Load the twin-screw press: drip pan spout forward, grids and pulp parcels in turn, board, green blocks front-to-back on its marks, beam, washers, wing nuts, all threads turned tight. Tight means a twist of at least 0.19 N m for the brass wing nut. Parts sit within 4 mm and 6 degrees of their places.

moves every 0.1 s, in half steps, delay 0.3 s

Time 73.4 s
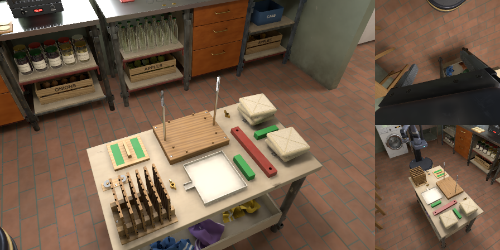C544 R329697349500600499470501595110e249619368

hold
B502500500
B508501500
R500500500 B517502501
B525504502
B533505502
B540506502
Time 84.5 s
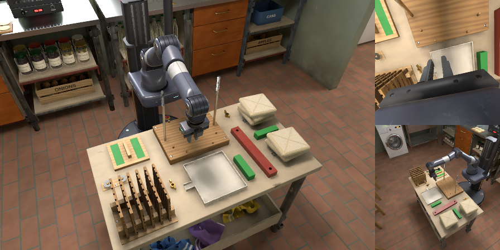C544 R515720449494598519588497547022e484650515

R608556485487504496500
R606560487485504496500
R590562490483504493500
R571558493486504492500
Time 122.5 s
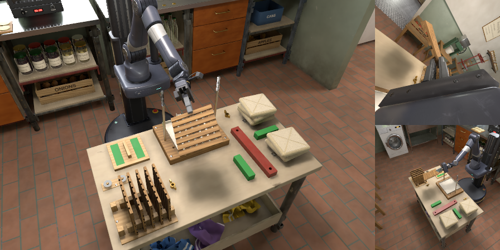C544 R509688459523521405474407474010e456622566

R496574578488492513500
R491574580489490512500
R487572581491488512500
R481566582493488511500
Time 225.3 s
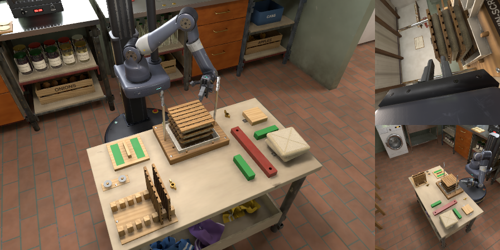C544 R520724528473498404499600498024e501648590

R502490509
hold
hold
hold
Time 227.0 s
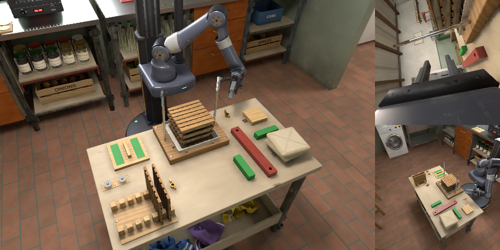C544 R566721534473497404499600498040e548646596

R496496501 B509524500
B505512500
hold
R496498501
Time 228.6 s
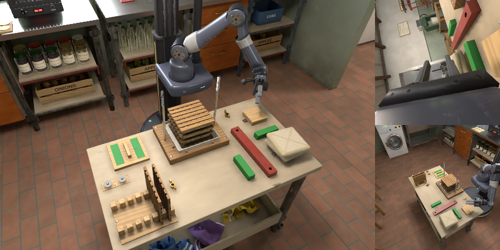C544 R598724521488517402498598517040e561642590

R567512406530458497500
R558510412523462498500
R541510428515470498500
R526508445509480498500
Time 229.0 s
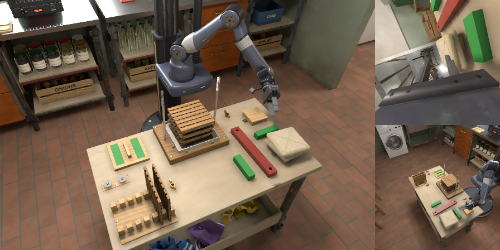C544 R614727499517540410490592539040e554640577

R515506467504488499500
R506504483
hold
R498498500
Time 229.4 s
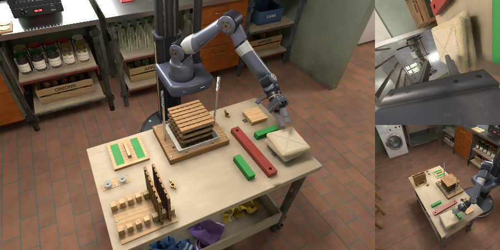C544 R621729486531547417484588544040e552643569

hold
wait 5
R502498490
R507500473
R516502446
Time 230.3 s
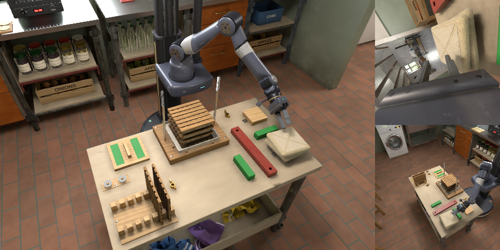C544 R622730486531547417484588544040e552644568

R526504424
R531506409
R532508405
R529510410
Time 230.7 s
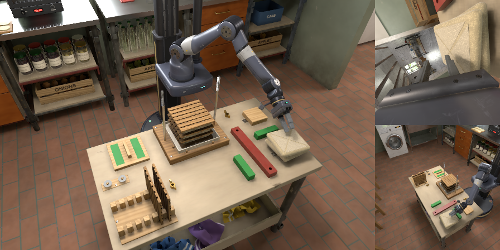C544 R626730475531547417484588544040e554650563

R523516425
R516520454
R505520481
R496514507
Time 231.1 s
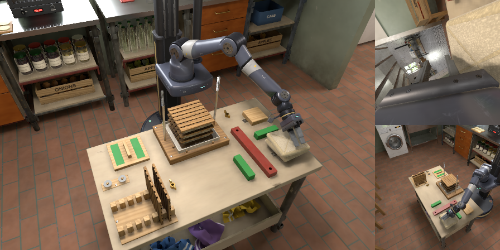C544 R633734455531547417484588544040e557667553

R489508526
R487502536
R484502537
R486502530
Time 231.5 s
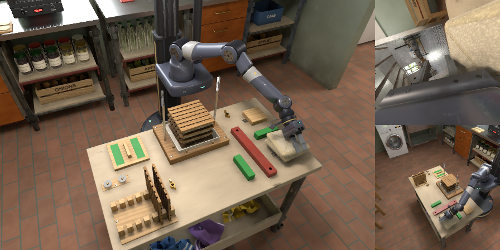C544 R633737455531547417484589544040e558669552

R491502520
hold
R497502503
hold
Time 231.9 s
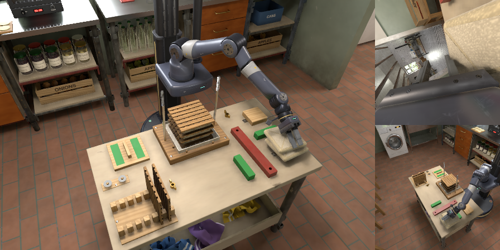C544 R630737461532546417484589544039e557663555

hold
R498492501
R497484503
R492472515
R488468532499500498500
R476476560495502497500
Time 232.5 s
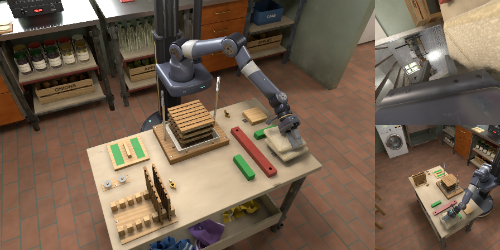C544 R630737462531547417484588544040e557662555

R466488584490502498500
R463494598490500498500
R462496602491500496500
R460498599489500495500
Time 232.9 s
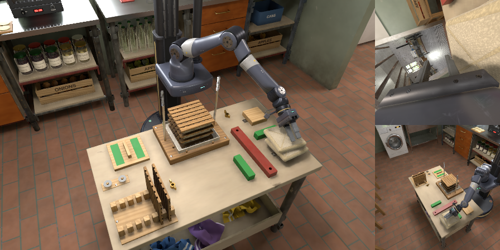C544 R627731471532544416485590541040e555652562

R464502594488500497500
R471512575490500498500
R477526556491502496500
R482536539489502495500
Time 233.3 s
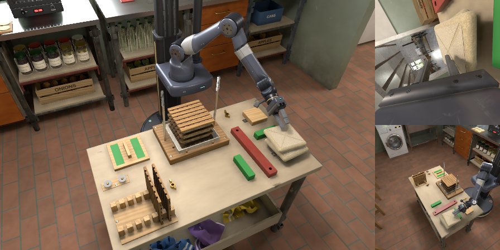C544 R618731496533535413488594533040e554643573

R487538528488500497500
R491530518492500498500
R493518511497500497500
R497508505
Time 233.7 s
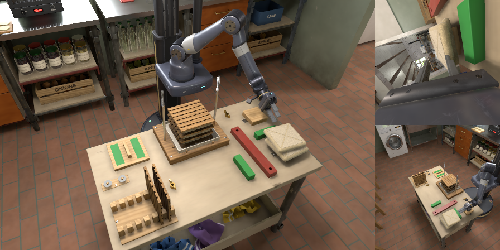C544 R614737505534528410490596527040e559647575

R498502501
hold
hold
R500502494498500500500
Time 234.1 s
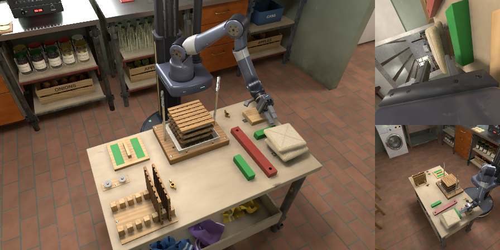C544 R614741507534526410492597524040e561649575

R502508486
R506514477498500500500
R510516469498500501500
R511514466498500501500
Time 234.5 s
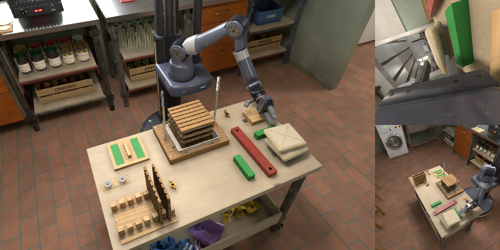C544 R614742505534525409492597524040e561651574

R511506466498500500500
R506502475
R504500484
hold
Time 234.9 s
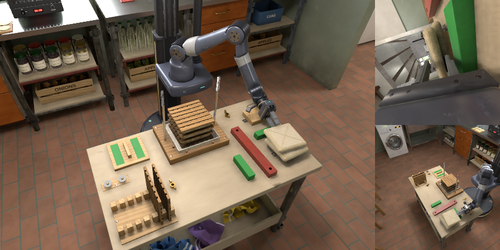C544 R617745498534524409491597522040e563656570

hold
hold
R498498501500500500460
hold
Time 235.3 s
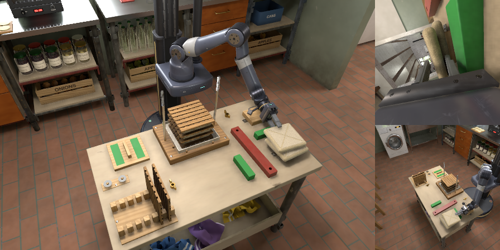C544 R618746496534523409491597522040e563657569

hold
R498496500
hold
hold
hold
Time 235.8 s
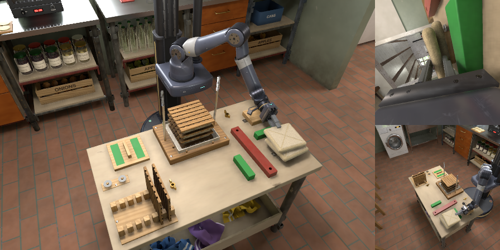C544 R617746496534524409491597522028e563657569

hold
R500494500
R500488500
R500478500
R498470500500502502500
R493458496
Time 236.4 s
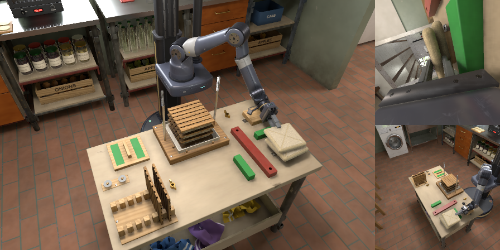C544 R618745496534524409492597522027e562656569

R485448492501502504500
R471442482502504507500
R460438471504506509500
R447434464505506512500
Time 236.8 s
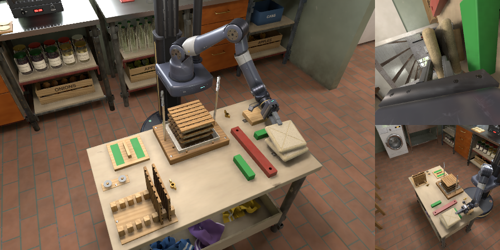C544 R616737495532526409489597524025e559650570

R441430458505506514500
R437426455502504515500
R435426457500502515500
R434426458497500514500
